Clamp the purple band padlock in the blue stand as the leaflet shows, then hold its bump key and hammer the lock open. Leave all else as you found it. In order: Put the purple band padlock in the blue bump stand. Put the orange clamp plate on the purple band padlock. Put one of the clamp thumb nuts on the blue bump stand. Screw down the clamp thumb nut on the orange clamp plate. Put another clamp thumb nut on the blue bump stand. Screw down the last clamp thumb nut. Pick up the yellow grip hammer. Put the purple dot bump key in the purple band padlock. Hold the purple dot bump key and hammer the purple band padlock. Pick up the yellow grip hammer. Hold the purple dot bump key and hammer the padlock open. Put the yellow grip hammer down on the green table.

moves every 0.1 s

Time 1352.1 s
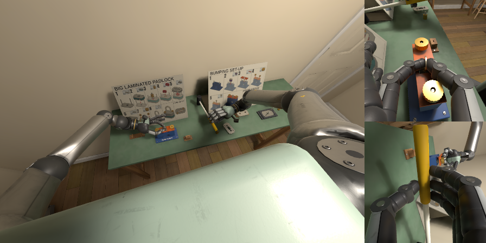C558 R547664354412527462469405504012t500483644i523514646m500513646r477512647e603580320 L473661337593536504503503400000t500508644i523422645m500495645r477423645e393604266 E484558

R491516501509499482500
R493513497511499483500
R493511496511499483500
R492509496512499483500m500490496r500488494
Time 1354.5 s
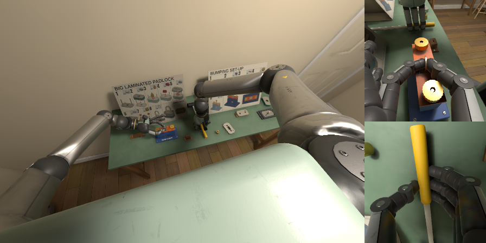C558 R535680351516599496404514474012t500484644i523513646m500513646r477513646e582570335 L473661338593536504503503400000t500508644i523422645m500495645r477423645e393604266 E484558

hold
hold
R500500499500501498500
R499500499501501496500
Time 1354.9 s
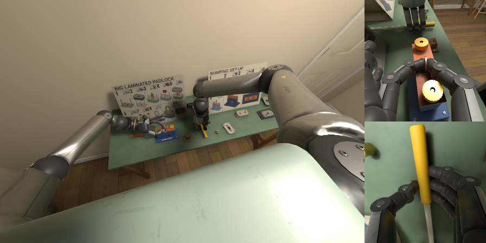C558 R534680351518598496405516475012t500484644i523513646m500513646r477513646e581570335 L473661338593536504503503400000t500508644i523422645m500495645r477423645e393604266 E484558

R498501499501502494500e481500505
R499501500502502493500
R499500500502502493500e479498505
R499500499501502494500e479496505
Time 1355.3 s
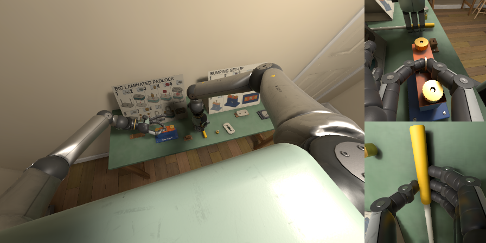C558 R534681351527596498406526478012t500483644i523513646m500513646r477513646e573570337 L473661338593536504503503400000t500508644i523422645m500495645r477423645e393604266 E484558

R499500499501502495500
R500500499501501496500e485497503
R500500499
hold
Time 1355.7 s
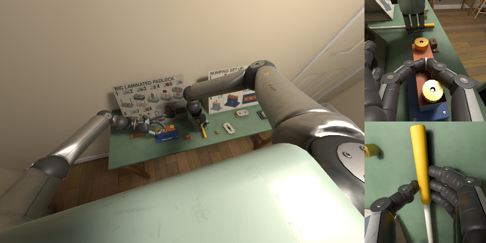C558 R534681351531595498407530479012t500483644i523513646m500513646r477513646e568568339 L473661338593536504503503400000t500508644i523422645m500495645r477423645e393604266 E484558

hold
Rt500515494i500492497m500492498r500491497
Rt500505498i500497499m500497499r500497499
Rt500499500i500501500m500501500r500501500
hold
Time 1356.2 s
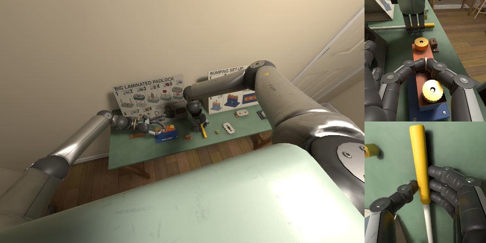C558 R534681351531595498407530479014t500481645i523513646m500513646r477513646e568568339 L473661338593536504503503400000t500508644i523422645m500495645r477423645e393604266 E484558

Ri500501500m500501500r500501500
Rt500500499i500502500m500501500r500502500
Rt500498499i500503500m500503500r500504500
Rt500494499i500508500m500507500r500510500
Rt500492500i500508501m500508501r500513501
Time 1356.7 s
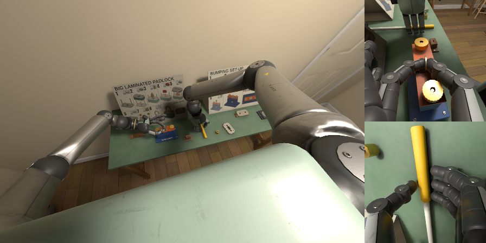C558 R534681351531595498407530479023t500477644i523519646m500519646r477517645e568568339 L473661338593536504503503400000t500508644i523422645m500495645r477423645e393604266 E484558

Rt500495501i500507501r500513502
Rm500505500r500513502
Rm500505500r500512502
Rt500501500m500504501r500512503
Rm500503501r500512503
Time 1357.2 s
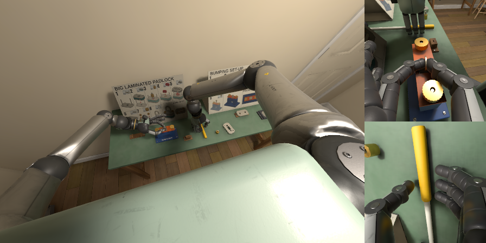C558 R534681352531595498407530480031t500474645i523524647m500523646r477522645e568568339 L473661338593536504503503400000t500508644i523422645m500495645r477423645e393604267 E484558

R499500499m500503501
R499496499m500503501r500512503
R500491498e499491502
R500492499m500499500r500508503e498491502
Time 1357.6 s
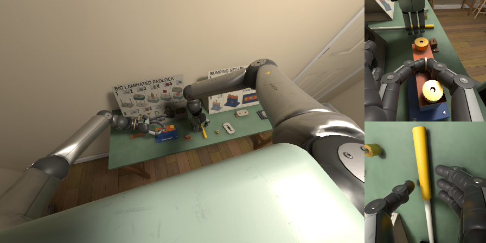C558 R534679351531595498407530479033t500474645i523524647m500526647r477531647e568566339 L473661338593536504503503400000t500508644i523422645m500495645r477423645e393604266 E484558

Rr500498501e497496501
Rr500492499
Rr500491498
Rt500502500i500498500m500498500r500495499
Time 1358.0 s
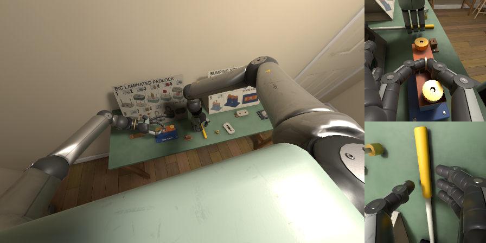C558 R534678351531595498407530479032t500474645i523524647m500525647r477527647e568565339 L473661338593536504503503400000t500508644i523422645m500495645r477423645e393604266 E484558

R501500499501500503500m500497500r500495499
R502500498501499505500t500503499m500498499r500497499
R502500498501499507500t500501500m500498500
R502500499502499510500r500498500
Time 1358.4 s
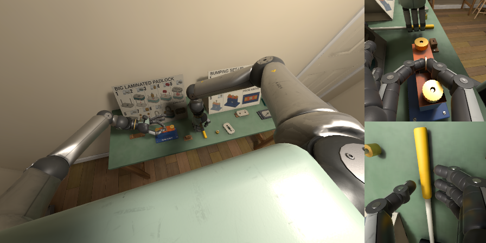C558 R534679351525597499405524479027t500477645i523522647m500522646r477523646e573565338 L473661338593536504503503400000t500508644i523422645m500495645r477423645e393604266 E484558

R503500499502498511500
R503500499502498511500
R502501499502498510500
R502501499502498509500
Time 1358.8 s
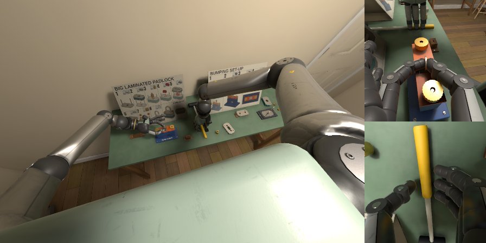C558 R535679351509600503403510476027t500476645i523522647m500521647r477521647e586564335 L473661338593536504503503400000t500508644i523422645m500495645r477423645e393604266 E484558

R502501499501499508500
R501501499501499507500
R500505499
R500508499501500502500
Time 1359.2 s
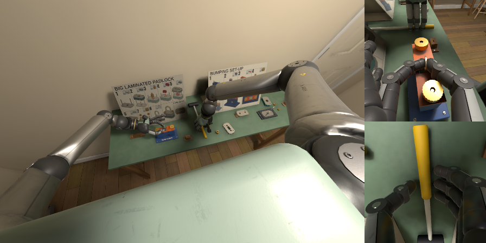C558 R535681351500600504403501475027t500476645i523522647m500521647r477521647e593565332 L472661338593536504503503400000t500508644i523422645m500495645r477423645e393604267 E484558

hold
R501501499
hold
hold
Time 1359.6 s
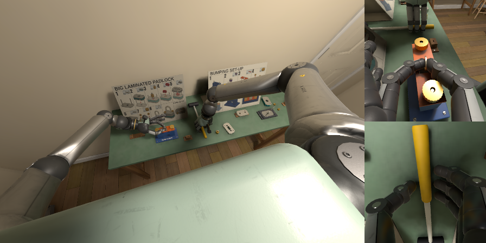C558 R536682351499600505403500475027t500476645i523522647m500521647r477521647e594565331 L473661338593536504503503400000t500508644i523422645m500495645r477423645e393604267 E484558

Rt500502500i500498500m500498500r500498500
Rt500505500i500495500m500495500r500495500
Rt500505500m500495500
Rt500505500i500495500m500495500r500495500
Rt500505500i500495500m500495500r500495500
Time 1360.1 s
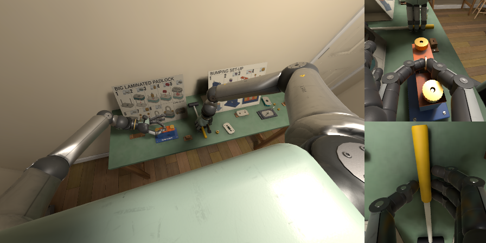C558 R536682351499600505403500475016t500482645i523518647m500516647r477516647e594565331 L473661338593536504503503400000t500508644i523422645m500495645r477423645e393604267 E484558

Rt500505500i500495500m500494500r500495500
Rt500500499i500495500m500499500r500499500
Rt500499499i500495500r500500499
Rt500506498i500498499m500496498r500496499
Rt500516494i500495498m500491497r500492497
Rt500524490i500491496m500487495r500488496
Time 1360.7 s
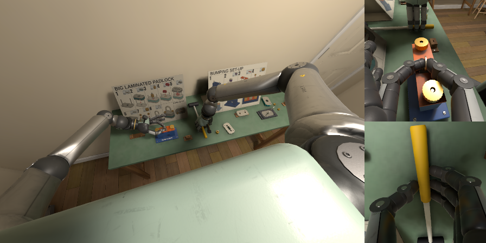C558 R536682351499600505403500475013t500483645i523514646m500514647r477514647e594565331 L473661338593536504503503400000t500508644i523422645m500495645r477423645e393604267 E484558

Rt500524489i500489496m500486495r500487495
Rr500486495
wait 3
R499498499499500503500
R499496500498501507500 Lt500478487m500529482
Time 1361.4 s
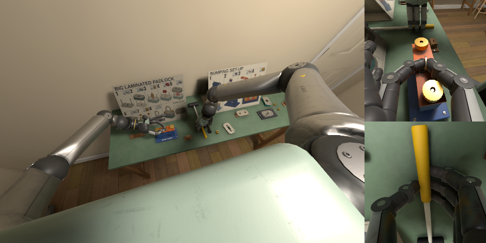C558 R536682351497600504403498475012t500484645i523514646m500514647r477514647e595565331 L473661338593536504503503400000t500508644i523422645m500495645r477423645e393604266 E484558

R501495501498501510500
R504496501498500513500
R505496501497499516500
R505496501497499518500
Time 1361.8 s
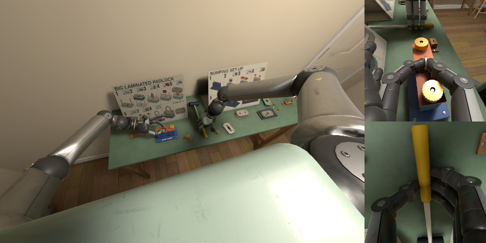C558 R536681352479598500405480476012t500484645i523514646m500514647r477514647e605565325 L473661338593536504503503400000t500508644i523422645m500495645r477423645e393604266 E484558

R505496501497500519500e523499483
R506496501496500520500
R506495501496499520500
R507496501496499519500
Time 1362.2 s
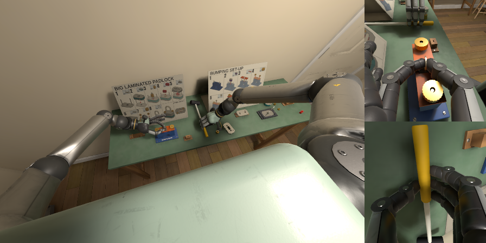C558 R538679352452588494415452477012t500484645i523514646m500514647r477514647e615565317 L472661338593536504503503400000t500508644i523422645m500495645r477423645e393603266 E484558

R507495501495499519500
R507495501494499519500
R507494501493500518500
R506493501492500519500
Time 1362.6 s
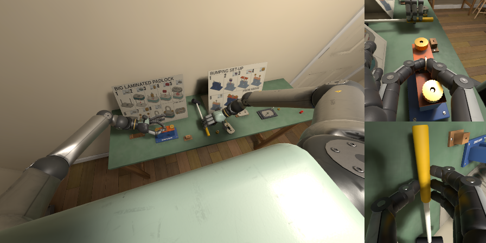C558 R541677353430570486432429482012t500484645i523514646m500514647r477514647e617568314 L472661338593536504503503400000t500508644i523422645m500495645r477423645e393603267 E484558

R506492501491500518500
R506492501491500518500
R505491501491501517500
R505490501490501517500
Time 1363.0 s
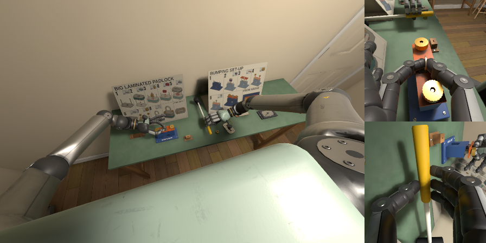C558 R543673354414547479454412493012t500484645i523514646m500514647r477514647e614576313 L472661338593536504503503400000t500508644i523422645m500495645r477423645e393603266 E484558

R505488501490501517500
R505488500489502517500
R505486500490502517500
R505483498491502517500
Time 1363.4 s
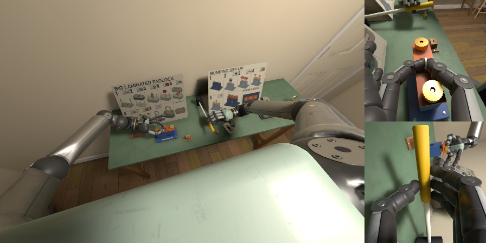C558 R546667355405520476477403509012t500484645i523514646m500514647r477513647e610586312 L472661338593536504503503400000t500508644i523422645m500495645r477423645e393603266 E484558

R505478489494501516500
R504474477499500513500
R504474466503499509500t500522490i500487495
R503477460505498505500
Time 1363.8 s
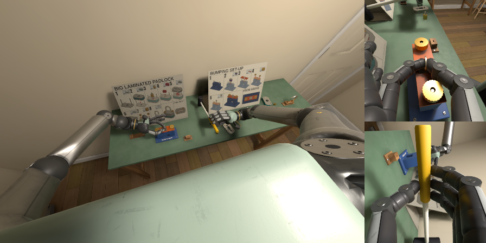C558 R548657346403501475496401513012t500484645i523515647m500514647r477513647e617586304 L472661338593536504503503400000t500508644i523422645m500495645r477423645e393603266 E484558

R502480461505497502500
R502481463505497501500
R502484467505497502500
R501486470504498502500
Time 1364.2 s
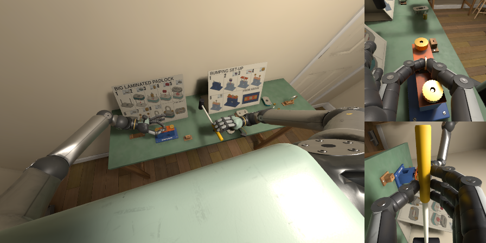C558 R549650331404500472498400506012t500484645i523515647m500513647r477512646e627577297 L472661338593536504503503400000t500508644i523422645m500495645r477423645e393603267 E484558

R501488475504498501500
R501489478
R501491482503498501500
R500493486
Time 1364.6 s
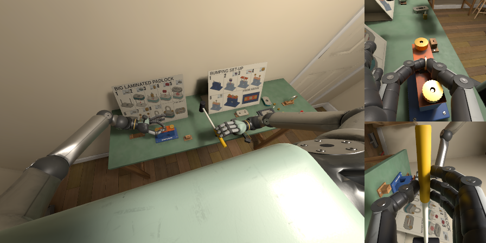C558 R550645321405500470499400502012t500484645i523515647m500513647r477512646e631571293 L472661338593536504503503400000t500508644i523422645m500495645r477423645e393603267 E484558

hold
R499498497
hold
R499499498501500501500
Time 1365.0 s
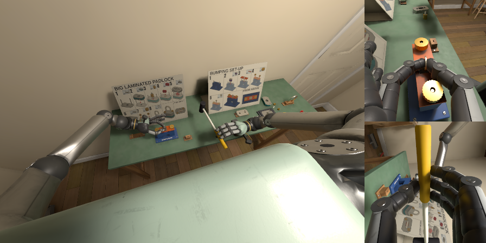C558 R550644320405500469499400501012t500484645i523515647m500513647r477512646e632570292 L472661338593536504503503400000t500508644i523422645m500495645r477423645e393603267 E484558

hold
R500499499501500500500
hold
R499499499
hold
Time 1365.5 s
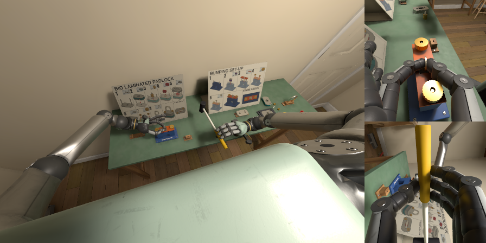C558 R550644320405500469500400501012t500484645i523515647m500513647r477512646e632570292 L472661338593536504503503400000t500508644i523422645m500495645r477423645e393603267 E484558

hold
hold
R499499498
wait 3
R491498494502500500500
R482498488
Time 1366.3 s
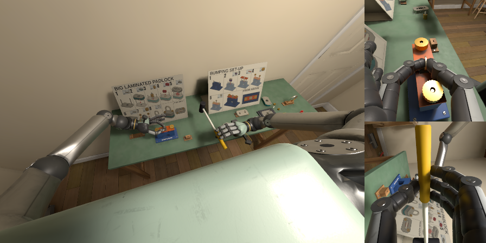C558 R548644319405500469500400500012t500484645i523515647m500513647r477512646e632570292 L472661338593536504503503400000t500508644i523422645m500495645r477423645e393603267 E484558

R474497483503499501500
R469497480504499501500
R463496477504499500500e498502503
R459496474504500500500e497503504
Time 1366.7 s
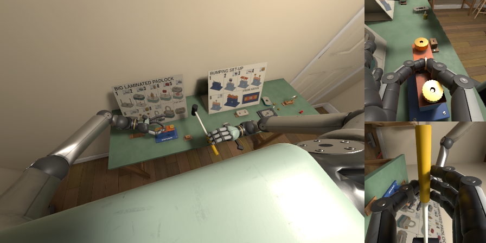C558 R535644310405501468500400496012t500484645i523515647m500513647r477512646e631571292 L472661338593536504503503400000t500508644i523422645m500495645r477423645e393603267 E484558

R457495473504500501500
R458495472504500501500
R460496473504500501500
R462496475504500501500
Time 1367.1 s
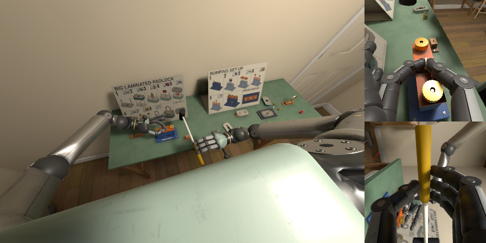C558 R517642299405501468502400491012t500484645i523515647m500513647r477512646e629575294 L472661338593536504503503400000t500508644i523422645m500495645r477423645e393603267 E484558

R464497480
R467500484502500500500
R470502488
R475504492
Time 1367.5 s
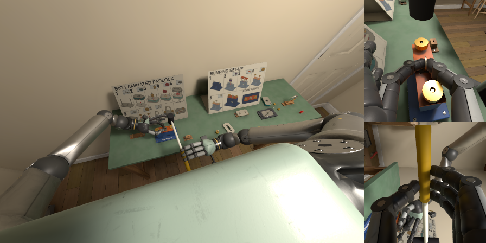C558 R503642292405502468502401488012t500484645i523515647m500513647r477512646e625582296 L472661338593536504503503400000t500508644i523422645m500495645r477423645e393603267 E484558

R480503494501500500500
R486502496
R492501498
hold
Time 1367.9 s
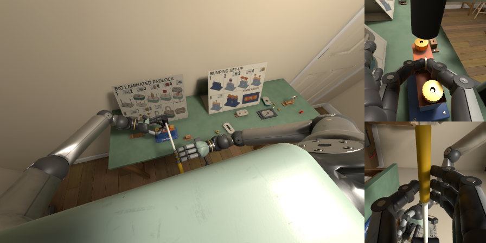C558 R496644290405502468502401488012t500484645i523515647m500513647r477512646e622587297 L473661338593536504503503400000t500508644i523422645m500495645r477423645e393603267 E484558

hold
R500499499
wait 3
R500499499
hold
hold
R498500498500500504500
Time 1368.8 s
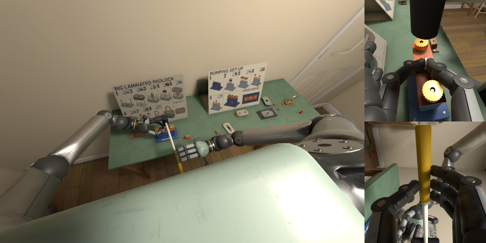C558 R496644291405502468502401488012t500484645i523515647m500513647r477512646e622587297 L472661338593536504503503400000t500508644i523422645m500495645r477423645e393603267 E484558

R496500497499500508500
R494501497498500510500
R494500497498500510500
hold
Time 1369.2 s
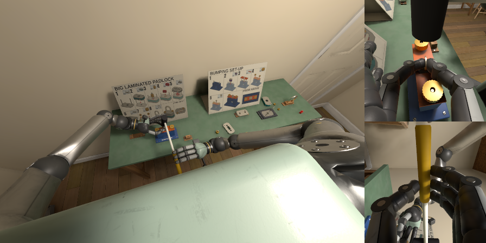C558 R494644290406488468515402491012t500484645i523515647m500513647r477512646e618593297 L473661338593536504503503400000t500508644i523422645m500495645r477423645e393603267 E484558

R499500498500500502500
hold
hold
hold
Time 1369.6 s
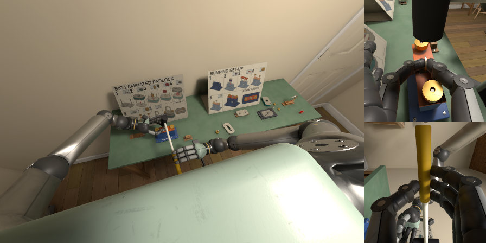C558 R494644290406486468517402492012t500484645i523515647m500513647r477512646e618594297 L472661338593536504503503400000t500508644i523422645m500495645r477423645e393603267 E484558

L499499499500501500500
hold
hold
R500477496507500505500
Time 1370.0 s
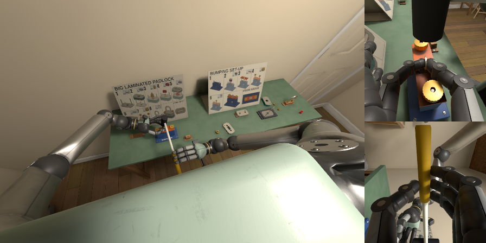C558 R494643289406486468518402491012t500484645i523515647m500513647r477512646e618594296 L473661338593536503502503400000t500508644i523422645m500495645r477423645e393603267 E484558

R498453493514501511500e510482504
R485432493521504512500t500522490i500486494r500490495
R475430494523505509500
R485475495509501503500
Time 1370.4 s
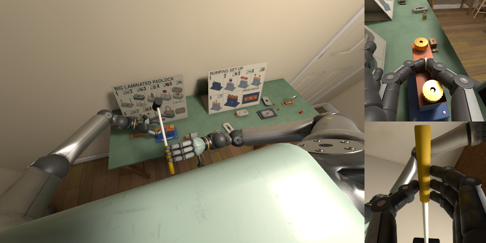C558 R488617287407482467530412464012t500483645i523514646m500513647r477512646e622586298 L472661338593536503502503400000t500508644i523422645m500495646r477423645e393603268 E484558

R501530498491497497500
R514570504478495493500
R521587510472494491500
R523593513471494490500
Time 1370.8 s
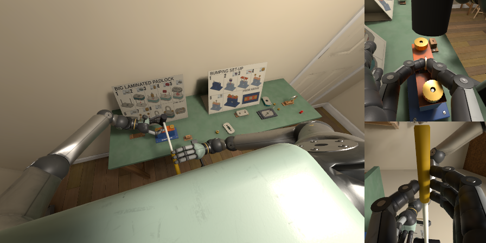C558 R494648290408481466521402498011t500483645i523514646m500513647r477512646e616596297 L472661338593536503502503400000t500508644i523422645m500495646r477423645e393603268 E484558

R517549507
R509475497508502502500i500490495m500488495r500487495e515479504
R504424492524505507500i500493497r500484493
R500436491520504506500i500488496r500489496
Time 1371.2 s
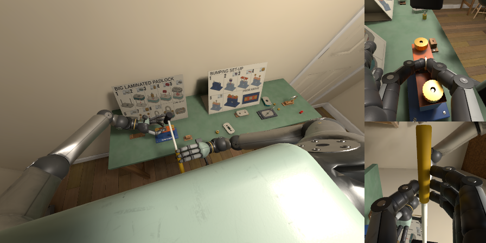C558 R498636290408481467525404485011t500483645i523514646m500513646r477511645e619592297 L472661338593536503502503400000t500508644i523422645m500495646r477423645e393603267 E484558

R494497494501500500500
R491534498489498497500 L499499500
R494526500492498498500 L499499500
R498507499
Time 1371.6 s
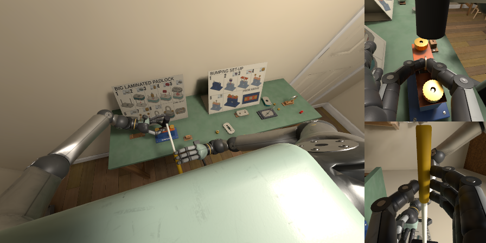C558 R496644289408481467522403494012t500483645i523514646m500513646r477511646e617595296 L473661338593536503502503400000t500508644i523422645m500495646r477423645e394603268 E484558

hold
hold
R500475498509501499500
R497450497518502499500
